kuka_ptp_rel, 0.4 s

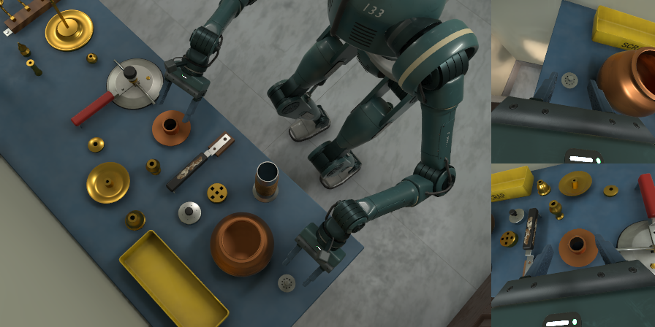R joints 31 22 -33 103 -156 69 17, 577 -106 857, 69 29 -67, 38 -92 0, 80. L joints 5 35 8 109 -157 71 19, 517 434 845, 70 18 -69, 25 -97 0, 58. Torso joints 348. Base. Camera 684 487 2047, -16 -28 -95, -86 50 -1

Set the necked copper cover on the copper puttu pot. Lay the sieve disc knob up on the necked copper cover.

R: PTP_REL {A1 -0.10, A2 -0.28, A3 -0.26, A4 -1.22, A5 -0.24, A6 -1.13, A7 -0.26}
L: PTP_REL {A1 0.14, A2 -0.29, A3 -0.23, A4 -1.26, A5 0.16, A6 -1.41, A7 -0.38}
